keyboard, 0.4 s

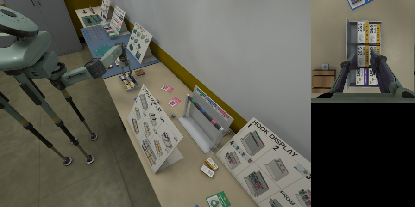R -249 778 1053, 16 94 -30, -89 0 -46, 40. Base. Camera 847, -1 73 68, 100 2 0

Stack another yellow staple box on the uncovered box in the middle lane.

> d41 r71 s38 q15 j2 z47
